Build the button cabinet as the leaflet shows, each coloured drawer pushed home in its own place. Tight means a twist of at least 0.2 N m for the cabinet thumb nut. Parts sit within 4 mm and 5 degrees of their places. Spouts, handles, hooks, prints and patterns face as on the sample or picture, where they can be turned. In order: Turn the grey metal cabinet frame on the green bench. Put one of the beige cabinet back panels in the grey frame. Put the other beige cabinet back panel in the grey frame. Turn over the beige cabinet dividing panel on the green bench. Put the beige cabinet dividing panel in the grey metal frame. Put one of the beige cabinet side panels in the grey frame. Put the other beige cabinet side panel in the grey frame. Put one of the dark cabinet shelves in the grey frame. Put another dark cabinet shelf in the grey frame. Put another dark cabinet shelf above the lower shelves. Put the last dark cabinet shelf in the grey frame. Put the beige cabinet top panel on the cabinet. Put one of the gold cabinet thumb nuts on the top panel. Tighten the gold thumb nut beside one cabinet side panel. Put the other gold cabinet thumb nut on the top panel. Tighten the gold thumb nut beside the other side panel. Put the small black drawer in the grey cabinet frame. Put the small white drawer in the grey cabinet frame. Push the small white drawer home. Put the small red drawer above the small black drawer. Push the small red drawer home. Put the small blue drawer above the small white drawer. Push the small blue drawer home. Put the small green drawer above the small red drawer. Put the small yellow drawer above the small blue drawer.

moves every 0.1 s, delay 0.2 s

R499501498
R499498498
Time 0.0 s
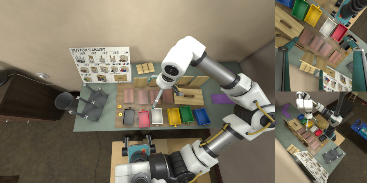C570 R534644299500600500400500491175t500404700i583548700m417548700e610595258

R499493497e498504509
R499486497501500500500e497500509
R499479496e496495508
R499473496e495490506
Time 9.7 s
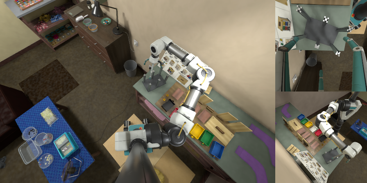C569 R535715385500600500404500472175t500404700i583548700m417548700e597639322

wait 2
Rt500496498i504502498m496502498
Rt500487493i511507493m489507493
Rt500478488i519511487m481511487
Rt500478487i519511486m481511486
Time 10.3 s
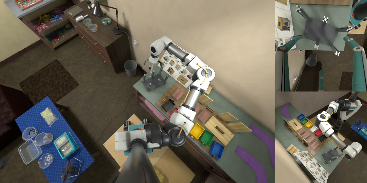C569 R534715385500600500404500472175t500401698i586549698m414549698e597639322

Rt500486491i513508490m487507490
hold
Ri502501498m498501498
hold
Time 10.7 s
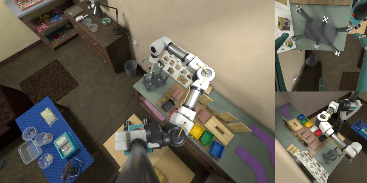C569 R534715385500600500404500472175t500376684i606562683m394561683e597639322

R499501498
R499507498
R499514498
R499523499
R499530499
R498532499
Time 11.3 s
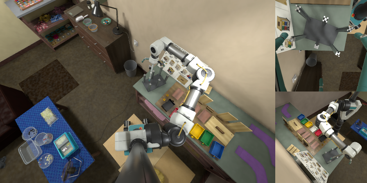C569 R534716385500600500404500472175t500375683i607562682m393562682e598640322

R498531498
R498525498
R499517498
R499510499
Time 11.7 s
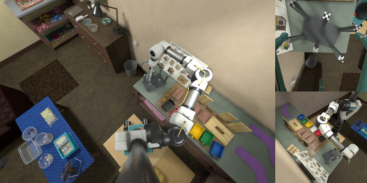C569 R534726385500600500404500472175t500375683i607562682m393562682e597644323

hold
R499502499
hold
hold
